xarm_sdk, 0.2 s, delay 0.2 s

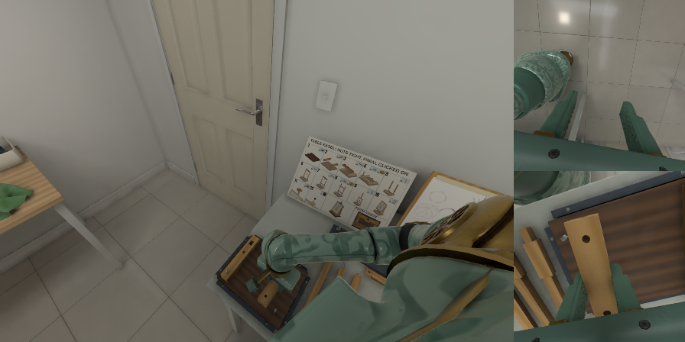R 258 -229 99, 0 0 -100, 96 27 0, 29. L 354 401 368, -1 0 -100, 98 18 -1, 54. Base. Head -35 42. Camera 98 -48 765, 61 -43 -67, -57 -82 0
right.set_servo_cartesian([257.8, -229.3, 98.8, 179.9, 0.2, 105.8])
right.set_gripper_position(224)
left.set_servo_cartesian([354.0, 401.5, 368.4, -179.5, -0.1, 100.3])
left.set_gripper_position(419)
base.move(0.0, 0.0, 0.0)
head.move(-35.0, 42.0)

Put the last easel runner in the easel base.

right.set_servo_cartesian([254.0, -214.7, 89.2, 180.2, 0.2, 108.8])
right.set_gripper_position(0)
left.set_servo_cartesian([354.1, 401.3, 368.5, -179.5, -0.1, 100.3])
head.move(-34.9, 42.0)
